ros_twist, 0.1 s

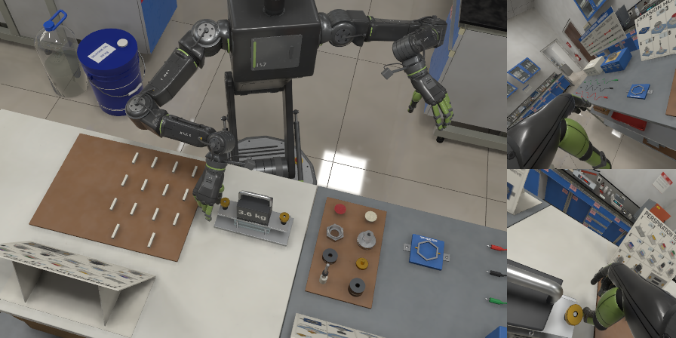R 544 -247 104, 4 5 -100, 84 -55 1, 28, tips 11 22 123, 15 84 125, 6 44 74, -10 40 66, -22 39 60. L 400 419 271, 22 13 -97, -83 -49 -26, 96, tips 15 12 123, 21 -106 124, 4 -106 125, -13 -107 122, -28 -104 102. Base. Camera 1349 -257 1510, -55 9 -83, 13 99 2

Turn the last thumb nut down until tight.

right_twist: {linear: {x: 0.024, y: 0.042, z: -0.001}, angular: {x: 0.00, y: 0.00, z: 0.00}}
right_gripper: {position: 0.046}
right_thumb: {thumb_x: 0.008, thumb_y: -0.027, thumb_z: -0.004}
right_index: {index_x: 0.000, index_y: 0.000, index_z: 0.000}
right_middle: {middle_x: 0.000, middle_y: 0.000, middle_z: 0.000}
right_ring: {ring_x: 0.000, ring_y: 0.000, ring_z: 0.000}
right_little: {little_x: 0.000, little_y: 0.000, little_z: 0.000}
left_twist: {linear: {x: 0.000, y: 0.000, z: 0.000}, angular: {x: 0.00, y: 0.00, z: 0.00}}
left_gripper: {position: 0.096}
left_thumb: {thumb_x: 0.000, thumb_y: 0.000, thumb_z: 0.000}
left_index: {index_x: 0.000, index_y: 0.000, index_z: 0.000}
left_middle: {middle_x: 0.000, middle_y: 0.000, middle_z: 0.000}
left_ring: {ring_x: 0.000, ring_y: 0.000, ring_z: 0.000}
left_little: {little_x: 0.000, little_y: 0.000, little_z: 0.000}
cmd_vel: {linear: {x: 0.000, y: 0.000}, angular: {z: 0.00}}
